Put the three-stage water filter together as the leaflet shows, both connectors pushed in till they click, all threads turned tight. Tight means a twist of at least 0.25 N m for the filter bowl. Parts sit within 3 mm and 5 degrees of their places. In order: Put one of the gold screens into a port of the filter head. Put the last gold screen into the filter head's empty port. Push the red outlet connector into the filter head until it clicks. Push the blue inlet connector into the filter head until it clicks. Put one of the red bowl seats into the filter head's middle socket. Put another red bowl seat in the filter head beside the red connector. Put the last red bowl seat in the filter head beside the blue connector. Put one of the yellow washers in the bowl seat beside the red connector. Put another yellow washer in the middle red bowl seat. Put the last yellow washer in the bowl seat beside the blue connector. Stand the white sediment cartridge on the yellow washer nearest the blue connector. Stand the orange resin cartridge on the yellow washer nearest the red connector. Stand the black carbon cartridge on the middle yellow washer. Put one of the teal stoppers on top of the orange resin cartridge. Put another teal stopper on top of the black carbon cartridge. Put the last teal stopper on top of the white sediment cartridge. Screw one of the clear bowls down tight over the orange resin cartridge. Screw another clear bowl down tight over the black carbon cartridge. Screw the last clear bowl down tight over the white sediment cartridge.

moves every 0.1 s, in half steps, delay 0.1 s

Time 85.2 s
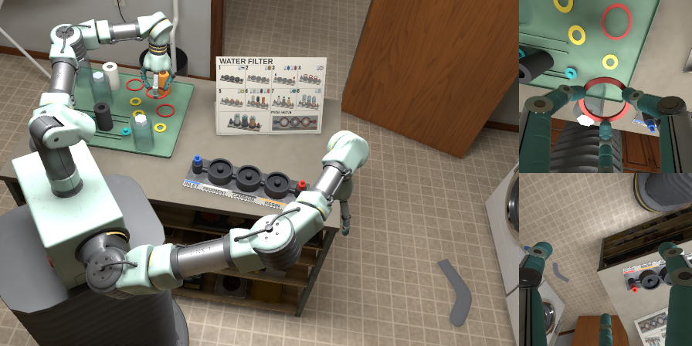C551 R569750420500600500450500587142t500418647i571541647m429541647e524704366 L440779566492599486585514550056t500533647i533481647m467481647e378724549

B475521421
B476520423
B477519428
B479517434
B482515442
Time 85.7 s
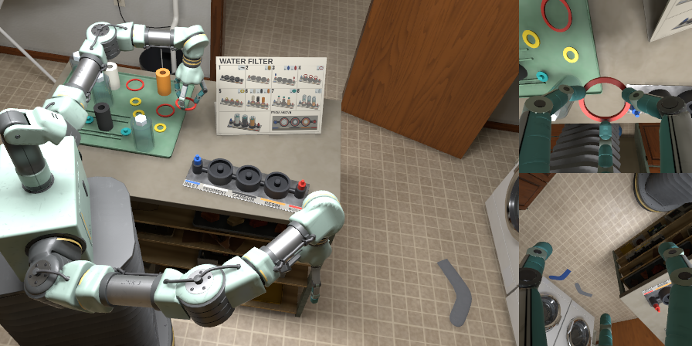C551 R550750377500600500477500597142t500418647i571541647m429541647e492704338 L467779553488599489596514524056t500533647i533481647m467481647e403723554

B484512451
B487510460
B490507470
B494505481
hold
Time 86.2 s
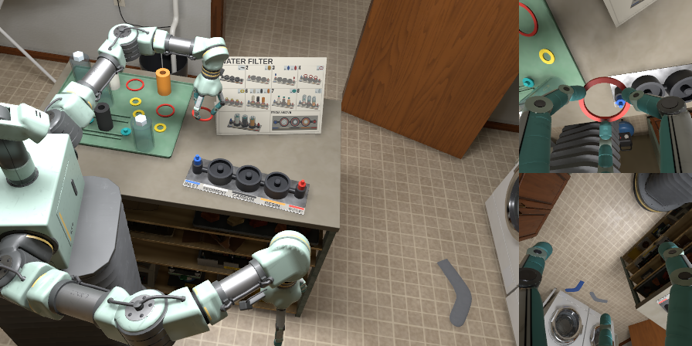C551 R532750354500600500494500600142t500418647i571541647m429541647e467704325 L481779542486599491599514506056t500533647i533481647m467481647e419723554

hold
hold
hold
hold
hold
